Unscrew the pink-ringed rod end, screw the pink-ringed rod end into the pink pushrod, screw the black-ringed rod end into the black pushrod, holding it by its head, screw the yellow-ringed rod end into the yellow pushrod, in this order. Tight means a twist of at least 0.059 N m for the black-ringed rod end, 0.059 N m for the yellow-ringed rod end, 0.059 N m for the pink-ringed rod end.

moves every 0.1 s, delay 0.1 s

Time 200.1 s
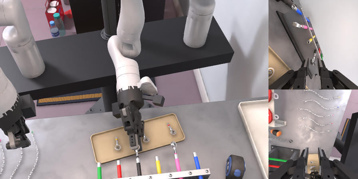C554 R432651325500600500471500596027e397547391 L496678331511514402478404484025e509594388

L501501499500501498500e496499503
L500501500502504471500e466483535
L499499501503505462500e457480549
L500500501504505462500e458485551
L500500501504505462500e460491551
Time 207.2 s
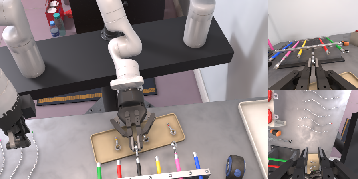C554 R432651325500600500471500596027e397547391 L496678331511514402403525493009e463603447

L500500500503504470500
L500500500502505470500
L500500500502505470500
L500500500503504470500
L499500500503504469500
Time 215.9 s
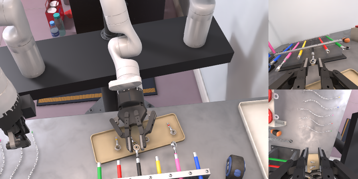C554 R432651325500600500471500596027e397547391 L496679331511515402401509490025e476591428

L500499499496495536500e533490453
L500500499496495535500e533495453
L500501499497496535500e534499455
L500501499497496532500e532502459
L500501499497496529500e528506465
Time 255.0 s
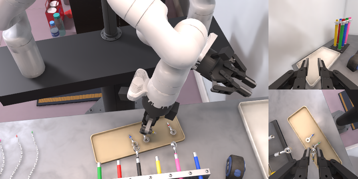C554 R503678345478597495535513593017e458572386 L575664367582522448444515418025e486575435

R507497500495518502500
R507498501495518502500
R506498500494518502500
R506498499494517502500
R504499495494517502500
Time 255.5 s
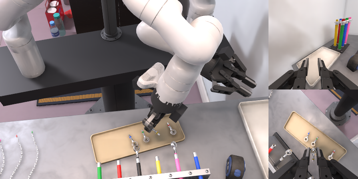C554 R507677345473596493564523573017e465576389 L575664367582522448444515418025e486575435

R503499493494517502500
R502500491494518502500
R501501491494517502500
R501501490493517502500
R501500490493517501500
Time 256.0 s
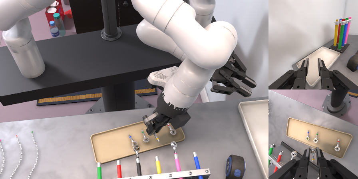C554 R508676341467594492583533545017e472583389 L575664367582522448444515418025e486575435

R501500489494516501500
R501500489494515502500
R501501489495513502500
R500501491496510501500
R500500493497507501500
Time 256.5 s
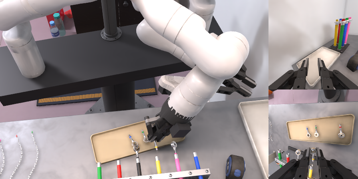C554 R509676335463592492591538515017e476591386 L575664367582522448444515418025e486575435

R501500496
R501501498499501500500
hold
hold
R500499501
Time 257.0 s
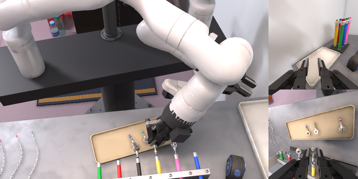C554 R509676333462592491592539510017e477592385 L575664367582522448444515418025e486575435

hold
hold
hold
R500500499
R500501497
R500501496
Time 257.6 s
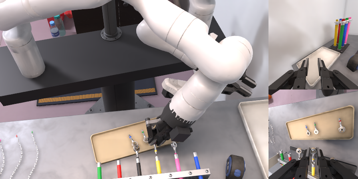C554 R509676333462592491592539510017e477592385 L575664367582522448444515418025e486575434

R500500496501500499500
hold
R500500498
R500501498500500499500
R500500498500500498500
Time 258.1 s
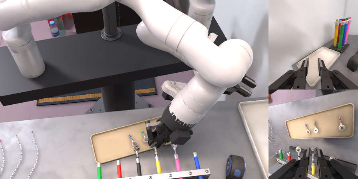C554 R509676332463592492592538510017e476593384 L575664367582522448444515418025e486575434

R499501499500500494500
R499501499501500490500
R499500500501500488500
R499500500501500489500
R499500500501500489500
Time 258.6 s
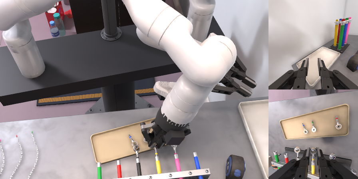C554 R509676331479597493597522511017e466579385 L575664367582522448444515418025e486575434

R499500500501501489500
R499501500501501489500
R499501500501500489500
R499501500501500489500
R499501500501501490500
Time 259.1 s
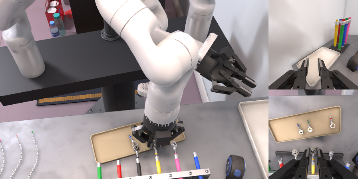C554 R509676331501600495599499511017e452568385 L575664367582522448444515418025e486575434

R499501500502501490500
R499501500502500489500
R499501500501500489500
R500501500501501489500
R500501500501501489500
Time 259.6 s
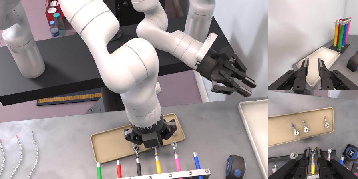C554 R508676331523597498597477511017e440562382 L575664367582522448444515418025e486575434

R500501500501500489500
R500501500502500489500
R500501500502500490500
R500501500501500490500
R500501500501501490500
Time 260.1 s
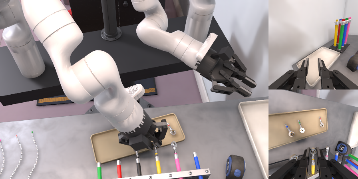C554 R508676331544590501589456511017e426559376 L575664367582522448444515418025e486575434

R500501500501501494500
hold
hold
R501500500
hold
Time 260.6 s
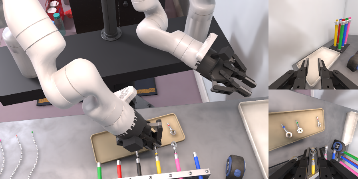C554 R508676331551586501586449510017e423559374 L575664367582522448444515418025e486575434

R501500502
R500500503
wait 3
R501500502
R501500501501500500510
hold
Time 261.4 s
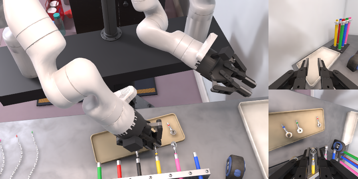C554 R508676331551586501586449509017e423559374 L575664367582522448444515418025e486575435

hold
hold
hold
hold
hold
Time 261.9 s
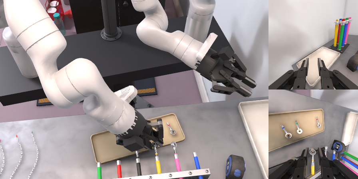C554 R508677332551586501586449509027e423559374 L575664367582522448444515418025e486575435

R499500499
hold
hold
hold
R499499500 L496500499499501501500
R498496500 L492501497498502503500
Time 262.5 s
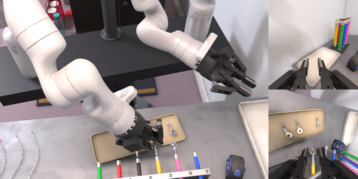C554 R508676331551586501586449509027e423559374 L574664367582523447444514418025e486575435

R494491500 L485502494496503506500
R491486500500500501500 L479503492494505509500
R486480501500500503500 L471503490493507511500
R482475503500499504500 L468503489492507512500
R474474503500499506500 L466503488491508513500
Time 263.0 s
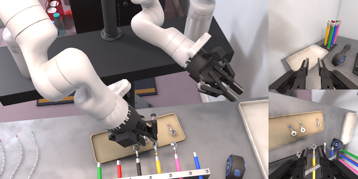C554 R501667332548588501587452510027e419555381 L561665362572529437435494424025e488571441

R468476501500500509500 L467504487491508513500
R463479499500500511500 L467504488491508513500
R459484497500500513500 L466503488491508513500
R455488494500500515500 L466503488491508513500
R455490494500499515500 L466503488491509513500
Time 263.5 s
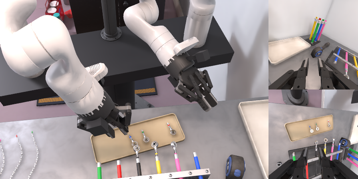C554 R480657331529596500595471510027e416550390 L543667354554532422430464438025e488570446

R455491494500499515500 L467503488491508512500
R455491494500499515500 L468503488491508512500
R460491495500500513500 L467503488492508513500e495506493
R467493496500500511500 L468503489492508513500e495508490
R477496496500500509500 L467503488491508513500
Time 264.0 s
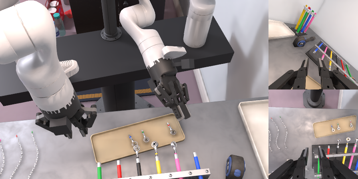C554 R458652328506600500599494511027e416549393 L524669348534528410434439456025e485573444

R486498498501500506500 L467504488491508513500
R494500499 L470506488491508512500
L475508488491508511500
L482512488493507510500
L489515488494506508500
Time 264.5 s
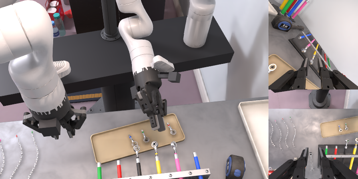C554 R454651327500600500599499510027e416549392 L509673341515518403446419476025e477585437

L496514488496504505500
L500512487498502503500
L502507487499501502500
L502504489499501500500
L501501493
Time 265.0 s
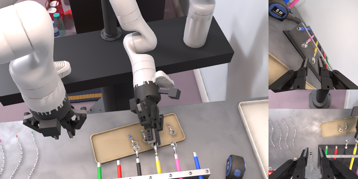C554 R454651327500600500599500511027e416549392 L508678334511514402450415483025e474594428

L500501495500500500500
hold
hold
hold
L500500500500500500483
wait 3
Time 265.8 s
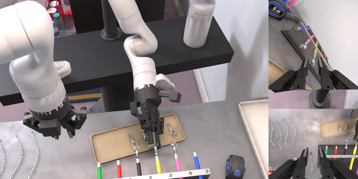C554 R454651327500600500599500511027e416549392 L508678333511514402450415483025e474595427

hold
hold
L501500500500500498500
L501500500501502487500e485511520
L501500500503504475500e477518532
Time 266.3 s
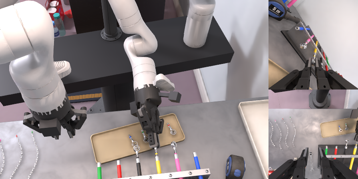C554 R454651327500600500599500511027e416549392 L508678333511514402447417483009e471597430

L500500500503504470500
L500500500502504469500
L500500500502504469500
L500500500503504469500
L500500500503504469500
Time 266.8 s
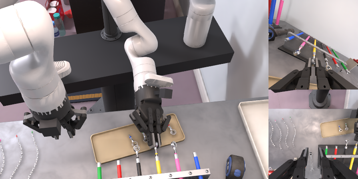C554 R454651327500600500599500511027e416549392 L509678333511514402409462485009e464604442

L500500500503505469500
L500500500503505468500e489519519
L500500500502505467500
L500500500502505466500
L500500500503505465500
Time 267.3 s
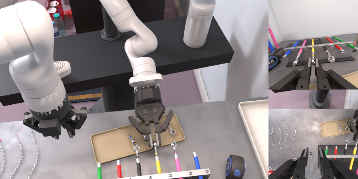C554 R454651327500600500599500511027e416549392 L509678333510514402403524493009e458615452

L500500500503505464500
L500500500503504466500
L499500500503504472500
L499500500502504476500
L499500500502504477500e497513507
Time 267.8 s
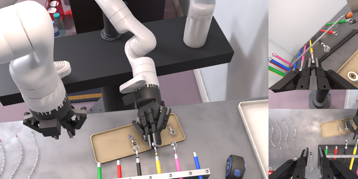C554 R454651327500600500599500511027e416549392 L509678333511515402435576504009e454626461

L499500500502503477500e499507504
L499500500502503478500e500502501
L499500500502503479500e500498498
L499500500502503479500e500500499
L499500500502503479516e500499499
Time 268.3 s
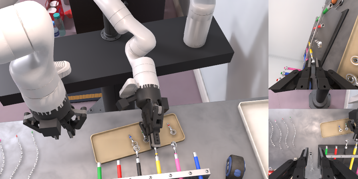C554 R454651327500600500599500511027e416549392 L509678333511514402473596511009e454628462

L499500500502503480500e501497498
L499500500501503486500
L499500500501502494500
hold
hold
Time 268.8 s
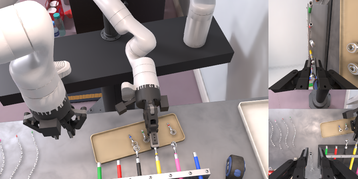C554 R454651327500600500599500511027e416549392 L508678333510514402499599514023e454628461

hold
hold
hold
L501501500498497517500e504483489
L500501500497495533500
L500499500497495537500
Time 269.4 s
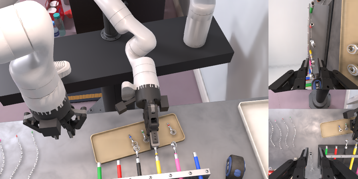C554 R454651327500600500599500511027e416549392 L509678333511514402481598512025e455621457

L500499500497495537500
L501500499497495535500
L500501499497495534500
L500500500497495533500
L500500500497495532500
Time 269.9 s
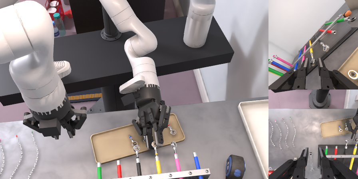C554 R454651327500600500599500511027e416549392 L508678333511514402422563501025e461608446

L500500500497496532500
L500500499497496531500
L501500499497496531500
L500501500497496531500
L500500500498496530500
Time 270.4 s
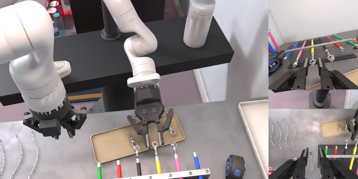C554 R454651327500600500599500511027e416549392 L509678333511514402401506490025e467600436

L500500500498496529500
L501500499498496529500e514488479
L500501500498496530500e522485469
L500500499497495533500e532482457
L499500499496495537500e539484450
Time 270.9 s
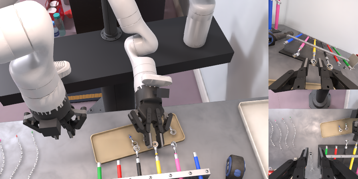C554 R454651327500600500599500511027e416549392 L509678333511514402415450484025e479592421

L500500499496495539500e543489448
L501500499497495539500e545495449
L500500499497495539484e546501450
L500500499496495540500e547508450
L500501499497496532500e538512460
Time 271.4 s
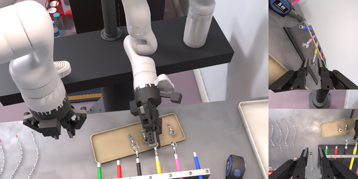C554 R454651327500600500599500511027e416549392 L508678333511514402475405483025e504590395

L501501499499500503500e503502496
L500501499502504474500e467494531
L499501501504506463500e454493547
R500500500 L499501501504506461497e452498552
L499501501504505460500e452505554
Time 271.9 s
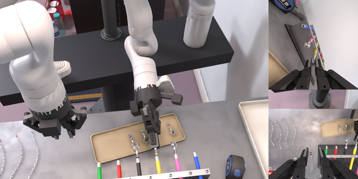C554 R454651327500600500599500511027e416549392 L509678332510514401455412483009e491589408

L499501501504505460500e454511555
L499501501504505461500e455519556
L499501501503505463500e459525555
L499501501503505466500e469525544
L500501501503504467500e480519530
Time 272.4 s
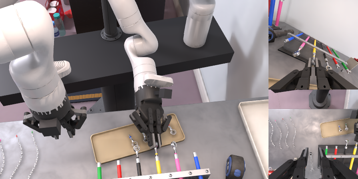C554 R454651327500600501599500511027e416549392 L509678332510514402408465485009e469599434

L500501501503504468500e486515522
L500501501503504468500
L500501501503505468500
L500501501503505468500
L500501501503504468500
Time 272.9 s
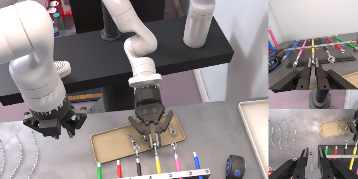C554 R454651327500600500599500511027e416549392 L509678332511514402403525493009e462606444

L500501501503504467500
L500501501503505466500
L500501501503505465500
L500501501503505465500
L500501501504505463500
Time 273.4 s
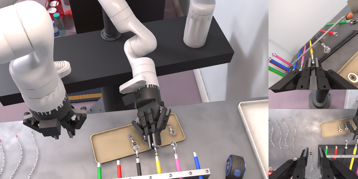C554 R454651327500600500599500511027e416549392 L508678332511514402438578504009e456618455

L500501501504506462500
L501501501503505465516
L501501501502504473500e497513508
L501501501502503482500e500502502
L501500501502501491500e500500501
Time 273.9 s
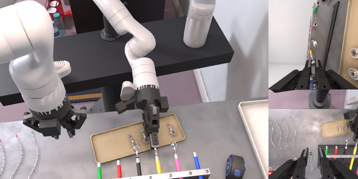C554 R454651327500600500599500511027e416549392 L508678332511513401494599513009e454628461

L500500501e500499501
Le500498499
hold
hold
hold
L500500500498498517500e504482487
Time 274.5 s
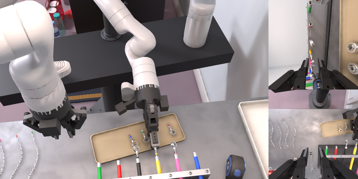C554 R454651327500600500599500511027e416549392 L509678333511514402499599514025e454628462

L500500500497496533500e508468478
L501499499496495537500e509469477
L500500499497495537500e510473479
L500500499497495536500e510476480
L500500500497495534500
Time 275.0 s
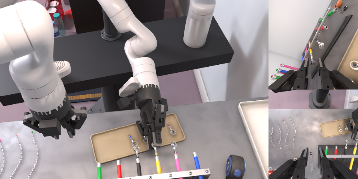C554 R454651327500600500599500511027e416549392 L509678332511514402442581506025e459612450

L500500500497495533500
L500500500497495532500
L500500499497496532500
L501500499497496531500
L501500500497496531500
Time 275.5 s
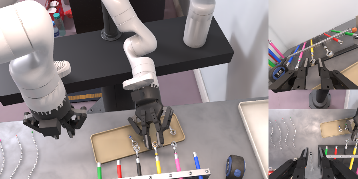C554 R454651327500600500599500511027e416549392 L509678332511514402405530494025e465603440

L499500500498496530500
L500500500498496530500
L500500500497496530500
L501501500497496529500e514489479
L500501499498496530500e523484468
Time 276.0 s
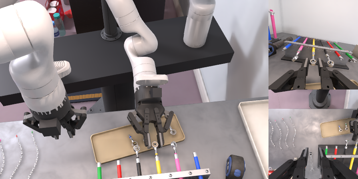C554 R454651327500600500599500511027e416549392 L508678333510514402405472486025e472596430

L500500499497495533500e533481457
L500500499497495537500e540484450
L500500499497495539500e543489449
L501500499496495539500e544496449
L500500499496495539484e545502450
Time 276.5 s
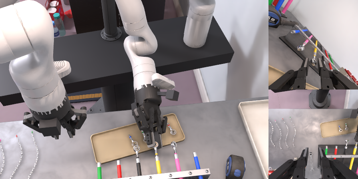C554 R454651327500600500599500511027e416549392 L508678333511514402447417482025e493589405

L500501499497495539500e547508450
L500500499497496532500e539511460
L501500499499500503500e503503496
L500502499502505475500e467494531
L498501500503506463500e453492547
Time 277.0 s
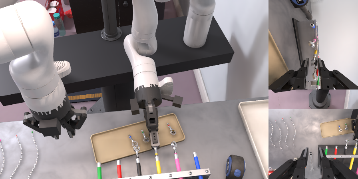C554 R454651327500600500599500511027e416549392 L509678332510514401482403485025e501590397

L500500501504504461500e453496552
L500499502504504461500e454502555
L500501502504505460500e454509556
L501500502504505460500e455517558
L500500502504504463500e459523556
